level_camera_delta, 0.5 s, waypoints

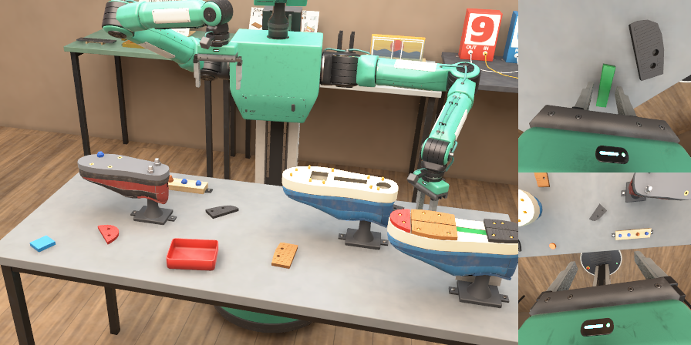R -111 513 1588, 0 100 0, -99 0 13, 110. L 535 884 1492, 0 100 1, -43 -1 90, 42. Base. Camera 907, 1 45 89, 100 -2 0

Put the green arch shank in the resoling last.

R500500500500500500500 L501502500500500500477
